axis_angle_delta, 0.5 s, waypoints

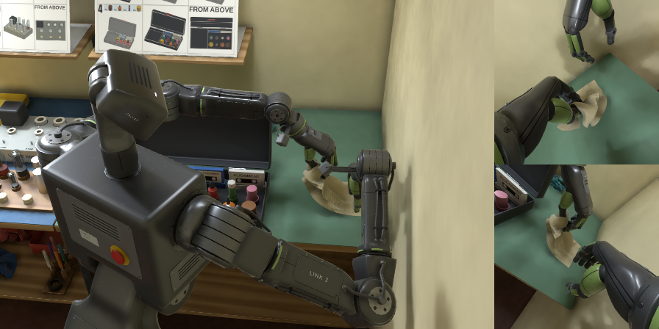R 487 -279 939, 1 0 -100, 84 54 1, 47, tips 14 16 125, 21 78 126, 4 78 126, -13 79 122, -28 81 110. L 548 -145 918, 1 -4 -100, -45 89 -4, 0, tips 15 -44 123, 21 -57 126, 3 -55 124, -13 -51 122, -28 -53 110. Base. Camera -544 -718 1953, 62 46 -63, 57 -82 -4

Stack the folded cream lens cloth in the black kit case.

right position: 0.0 0.0 0.0; thumb: 0.0 0.0 0.0; index: 0.0 0.0 0.0; middle: 0.0 0.0 0.0; ring: 0.0 -0.1 0.0; little: 0.0 0.0 0.0
left position: -2.8 -0.1 12.7; rotation: 0.95 0.30 0.02 2.2; gripper: 0.0; thumb: 0.2 -1.5 -0.6; index: -0.1 1.1 -0.4; middle: 0.0 0.4 -0.2; ring: 0.0 0.0 0.0; little: 0.0 0.0 0.0
base: 0.0 0.0 0.0
